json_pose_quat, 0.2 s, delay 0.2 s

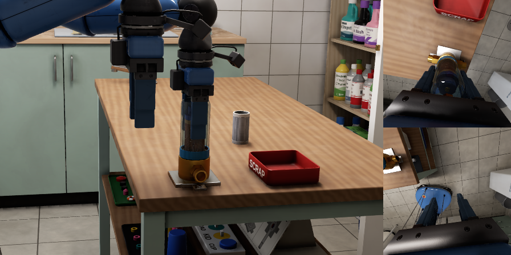R 496 -153 189, 0 0 -100, 32 -95 0, 48. L 549 112 106, 0 0 -100, 35 -94 0, 57. Base. Camera 669 -1082 408, -10 96 -24, 99 11 3
{"right": {"position": [0.496, -0.153, 0.189], "rotation": [0.001, 0.987, 0.162, -0.001], "gripper": 0.048}, "left": {"position": [0.549, 0.112, 0.106], "rotation": [0.001, -0.984, -0.176, 0.001], "gripper": 0.057}, "base": [0.000, 0.000, 0.000]}

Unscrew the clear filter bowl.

{"left": {"rotation": [0.000, -0.808, -0.589, 0.002], "gripper": 0.044}}
